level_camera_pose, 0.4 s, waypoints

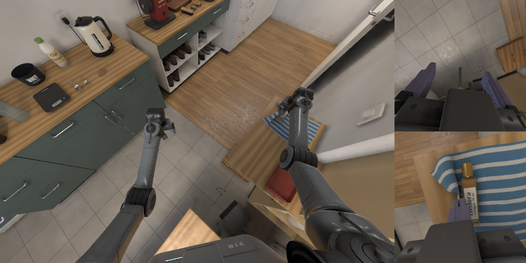R 562 733 463, 18 96 21, 74 0 -67, 2. L -194 746 313, 0 100 0, 98 0 18, 94. Base. Camera 787, 0 92 39, 100 0 0
R640683366518596521574500433002 L452687328500600500598500518094 B500500500

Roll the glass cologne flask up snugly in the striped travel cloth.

R652682355518596521574500433000
